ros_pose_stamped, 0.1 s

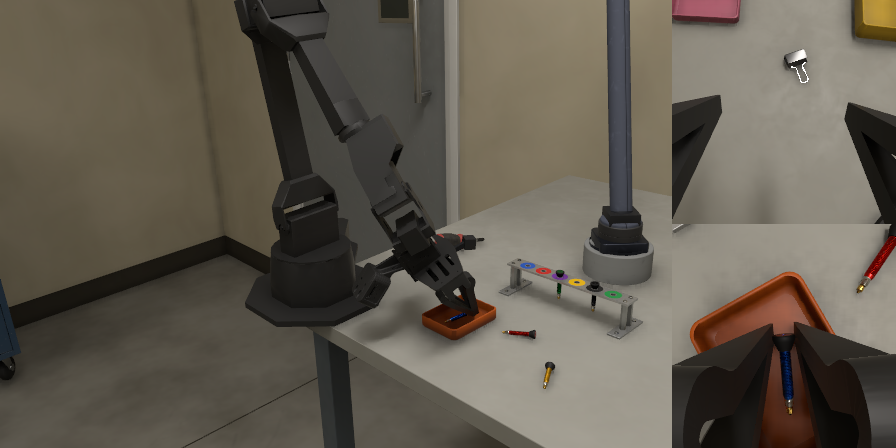R 151 -241 21, -15 48 -86, 95 30 0, 11. L 324 524 193, 45 -48 -75, -71 -71 2, 66. Camera 986 -307 479, -92 -12 -36, -10 99 -7
right_pose: {position: {x: 0.1506, y: -0.2406, z: 0.0210}, orientation: {x: -0.569, y: -0.779, z: -0.155, w: 0.212}}
right_gripper: {position: 0.0109}
left_pose: {position: {x: 0.3245, y: 0.5239, z: 0.1932}, orientation: {x: 0.867, y: -0.354, z: 0.321, w: 0.144}}
left_gripper: {position: 0.0660}

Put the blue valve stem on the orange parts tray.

right_pose: {position: {x: 0.1506, y: -0.2405, z: 0.0207}, orientation: {x: -0.570, y: -0.778, z: -0.155, w: 0.212}}
right_gripper: {position: 0.0008}
left_pose: {position: {x: 0.3245, y: 0.5239, z: 0.1931}, orientation: {x: 0.867, y: -0.354, z: 0.321, w: 0.143}}
